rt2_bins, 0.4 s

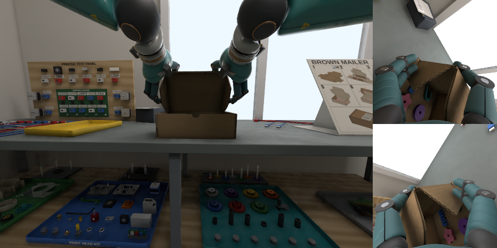R 655 -102 950, 92 3 -39, -29 -59 -75, 73, tips 0 -46 145, 12 44 147, -12 44 147. L 657 86 949, 92 -3 -40, 30 -59 75, 72, tips 0 45 145, 12 -43 147, -12 -44 147. Base. Head 2 8. Camera 180 3 896, 99 3 -14, 3 -100 0

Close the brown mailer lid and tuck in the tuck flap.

0 121 122 110 77 134 137 110 128 128 128 128 128 128 128 128 128 121 134 110 179 133 119 110 128 128 128 128 128 128 128 128 128 128 128 128 128 128
